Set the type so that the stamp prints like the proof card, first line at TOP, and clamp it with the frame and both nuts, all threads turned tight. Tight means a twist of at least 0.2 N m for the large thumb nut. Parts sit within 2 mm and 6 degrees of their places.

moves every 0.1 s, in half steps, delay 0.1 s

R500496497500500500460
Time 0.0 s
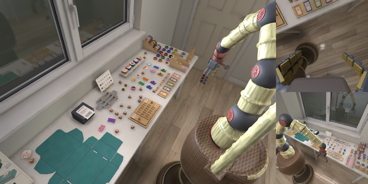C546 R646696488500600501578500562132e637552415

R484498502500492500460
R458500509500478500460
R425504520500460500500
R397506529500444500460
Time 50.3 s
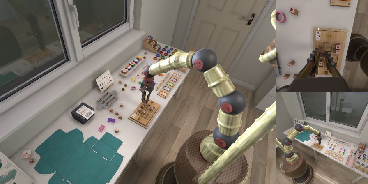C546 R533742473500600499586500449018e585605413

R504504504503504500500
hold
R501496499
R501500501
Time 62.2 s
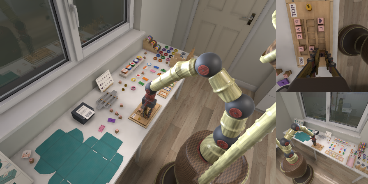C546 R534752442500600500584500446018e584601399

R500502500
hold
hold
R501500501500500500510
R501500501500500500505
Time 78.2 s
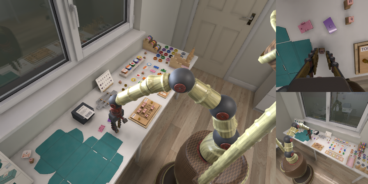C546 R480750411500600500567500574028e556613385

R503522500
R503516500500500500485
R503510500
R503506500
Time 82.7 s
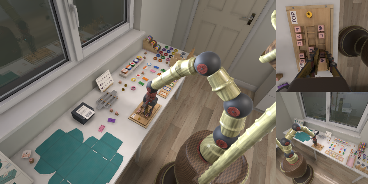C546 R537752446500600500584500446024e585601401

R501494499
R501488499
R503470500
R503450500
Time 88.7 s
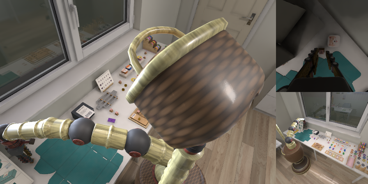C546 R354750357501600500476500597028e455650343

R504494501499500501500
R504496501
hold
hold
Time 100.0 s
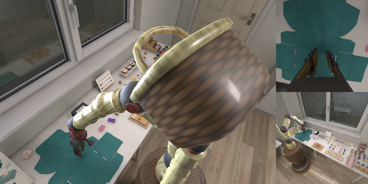C546 R427743362490599496534508594028e504599345

R401498410503456508500
R401498407503454508500
R402498408503454508500
R401498410503454508500
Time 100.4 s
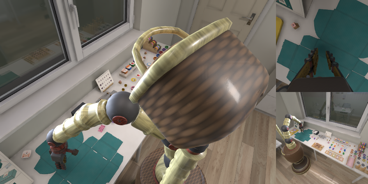C546 R406743343487599495503506600028e493605337

R401502412503456508500
R402510411504456507500
R417520425504462507500
R443528447503474506500
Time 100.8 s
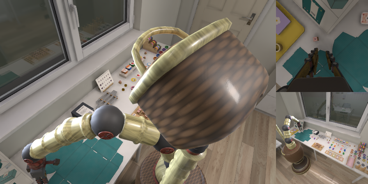C546 R384745322485599494468501595028e479617327

R470524474499488504500
R489510492499496504500
hold
hold
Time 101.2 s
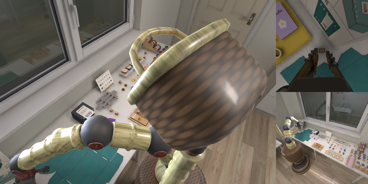C546 R378749317484598493460500592028e475620326

hold
hold
hold
R504498501
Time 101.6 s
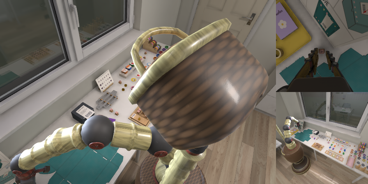C546 R378749317483598493460500592028e475620326

hold
R506496500
hold
hold
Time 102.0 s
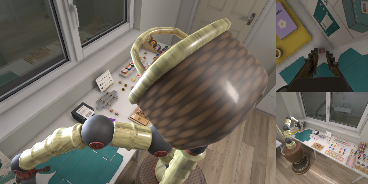C546 R378749317483598493460500592028e476620326

R500512497
R499526496499502499500
R499530496
R497518497500500500485
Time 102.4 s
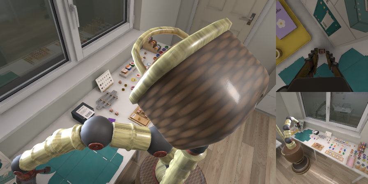C546 R378752317484598493460500592028e474622326

R500508497
R501502499
hold
R503498500
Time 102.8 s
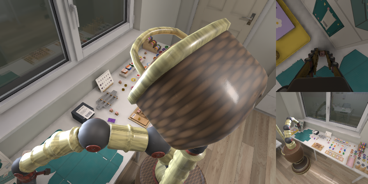C546 R377756316484598493460500592027e473625325

hold
hold
hold
hold
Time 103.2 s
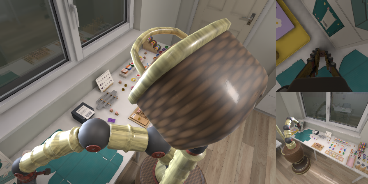C546 R377756316484598493461500592018e473625325

R503496500500500500493
R503496500500500500504
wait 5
R507472501
R516448507500502500500
R539426526500512500500
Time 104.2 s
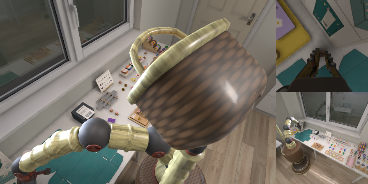C546 R378751317484598493461500592018e475621326

R567430548499524496500
R589446569497536494500
R600468581497544492500
R606488586498546490500
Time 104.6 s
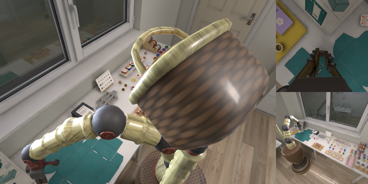C546 R394741330485599494483503598018e488608331

R606494586498548490500
R609496586500548492500
R609496586500548492500
R609496586500548492500
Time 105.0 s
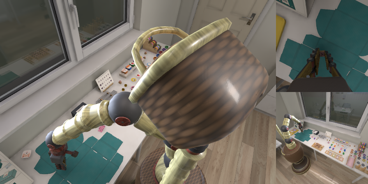C546 R413740345488599497512505599018e497602336

R607496587500548492500
R606496589501550493500
R607496587501550493500
R607496587503548494500
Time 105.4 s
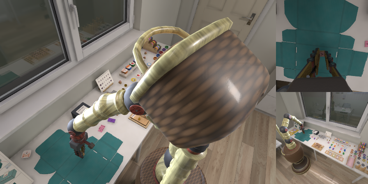C546 R437740365492600499549504587018e512595344

R607496587503548494500
R606496586503548494500
R606496586503550494500
R607496587506550494500
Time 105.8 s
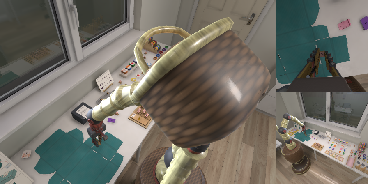C546 R456740380494600502572503569018e520592348

R607496587506548494500
R607496587504548496500
R607496587504550496500
R607496587507550496500
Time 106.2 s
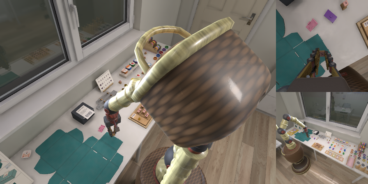C546 R480739400498600505593500537018e532590353

R607496587507548496500
R607496587507548496500
R606496589507548496500
R606496589507550496500
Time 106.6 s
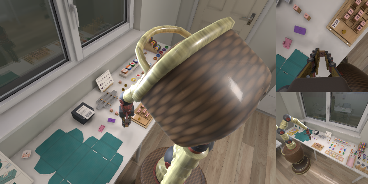C546 R502739418502600508600498504018e539590358

R606496589507550498500
R609498589507548498500
R609498589510548498500
R607502587510548498500
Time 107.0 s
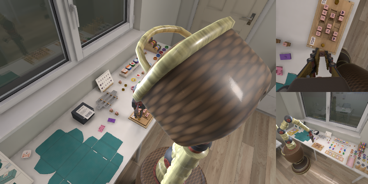C546 R523739436505599511595498470018e545591365

R600508583510546498500
R577520564506534497500
R550526543506522497500
R524518521
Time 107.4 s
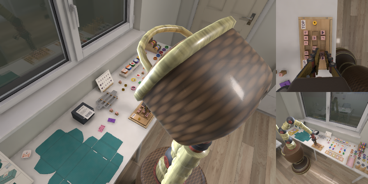C546 R539742449508599512586500448018e548594372

hold
hold
hold
hold
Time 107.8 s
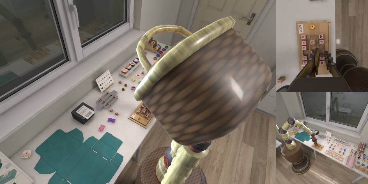C546 R541744450509599514584500446018e549596375

hold
R499498499
hold
R499498499
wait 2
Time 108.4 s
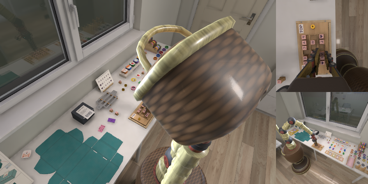C546 R540744451509599514584500446018e549596375

hold
R500510497499500501500
R500522497
R500526497
R501516499
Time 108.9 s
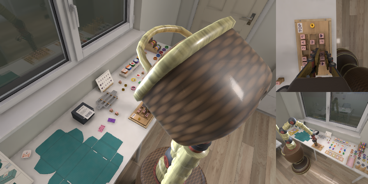C546 R540747451508599513584500446018e548597377

R501506496
hold
hold
hold
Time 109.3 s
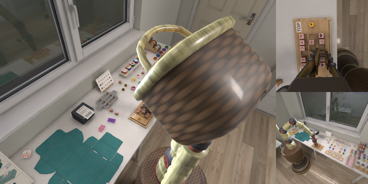C546 R540749450508599513584500446018e548598379

R500504500
R500510500
R500512500
R500510500
hold
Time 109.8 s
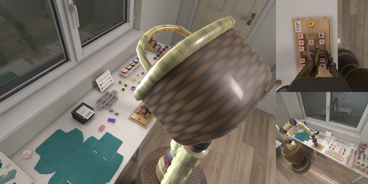C546 R540751451509599513584500446018e548599380

hold
R499502499500500500510
R499502499500500500505
hold
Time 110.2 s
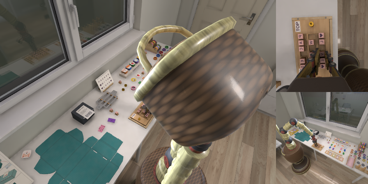C546 R540751451509599513584500446018e548600380

hold
hold
hold
hold
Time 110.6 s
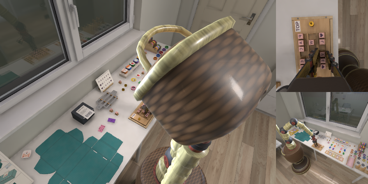C546 R540752451509599514584500446027e547600381

hold
hold
hold
hold
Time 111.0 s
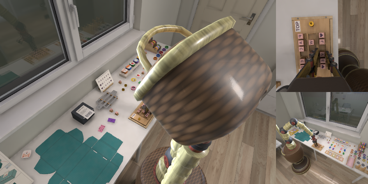C546 R540752451509599513584500446023e547600381

hold
R500490497
R500472494
R498450493
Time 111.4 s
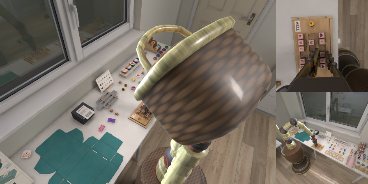C546 R540751451509599513584500446023e548599379

R499414496
R499386499
R500368503
R501372501
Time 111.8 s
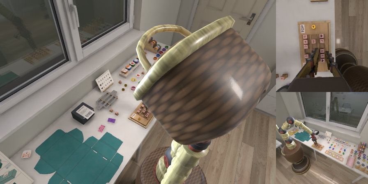C546 R540736450508599514584500446023e550592370

R503396503
R503428503
R501464501
R501484501
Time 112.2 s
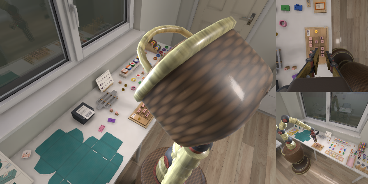C546 R540715451508599514584500446023e553585358

R501496499
hold
hold
hold
hold
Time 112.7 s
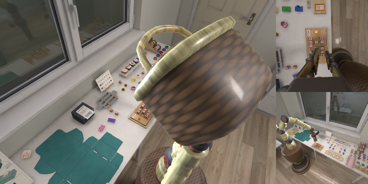C546 R540714451509599513584500446023e553585358

R501496496
hold
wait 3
B501497500
B503492500
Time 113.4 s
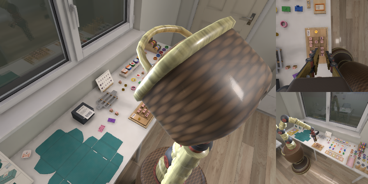C546 R540714450509599513584500446023e553585358

B505486500
B506480500
B508474500
B510469500
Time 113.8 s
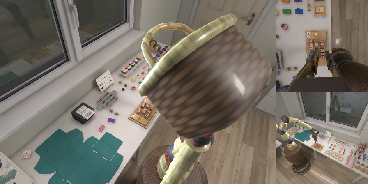C546 R544714456509599514584500446023e557585365

B513464500
B514458500
B516453500
B517448500
